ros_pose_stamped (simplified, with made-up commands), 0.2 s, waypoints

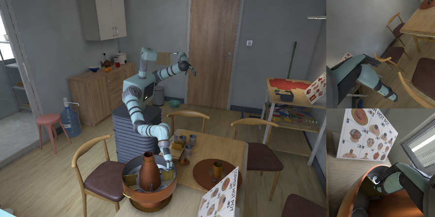R 564 -671 922, 2 -7 -100, 56 -82 7, 3, tips 12 32 104, 17 48 106, 3 48 105. L 350 445 1128, 0 0 -100, -100 9 0, 81, tips 13 10 103, 18 -89 104, 3 -90 105. Base. Camera 876 -1447 1658, -36 83 -42, 92 39 -1
right_pose: {position: {x: 0.5638, y: -0.6705, z: 0.9222}, orientation: {x: 0.955, y: 0.295, z: 0.002, w: 0.036}}
right_gripper: {position: 0.0035}
right_thumb: {thumb_x: 0.0124, thumb_y: 0.0315, thumb_z: 0.1043}
right_index: {index_x: 0.0173, index_y: 0.0476, index_z: 0.1056}
right_middle: {middle_x: 0.0033, middle_y: 0.0476, middle_z: 0.1054}
left_pose: {position: {x: 0.3498, y: 0.4453, z: 1.1277}, orientation: {x: -0.676, y: 0.737, z: 0.001, w: 0.002}}
left_gripper: {position: 0.0806}
left_thumb: {thumb_x: 0.0127, thumb_y: 0.0104, thumb_z: 0.1033}
left_index: {index_x: 0.0178, index_y: -0.0890, index_z: 0.1043}
left_middle: {middle_x: 0.0034, middle_y: -0.0895, middle_z: 0.1053}
base: {forward: 0.0000, left: 0.0000, turn_left: 0.000}

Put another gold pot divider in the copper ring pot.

right_pose: {position: {x: 0.5613, y: -0.6727, z: 0.9650}, orientation: {x: 0.954, y: 0.298, z: 0.011, w: 0.033}}
right_gripper: {position: 0.0215}
right_thumb: {thumb_x: 0.0125, thumb_y: 0.0205, thumb_z: 0.1043}
right_index: {index_x: 0.0173, index_y: 0.0586, index_z: 0.1056}
right_middle: {middle_x: 0.0033, middle_y: 0.0586, middle_z: 0.1054}
left_pose: {position: {x: 0.3497, y: 0.4456, z: 1.1276}, orientation: {x: -0.676, y: 0.737, z: 0.000, w: 0.002}}
base: {forward: -0.0001, left: 0.0000, turn_left: 0.000}
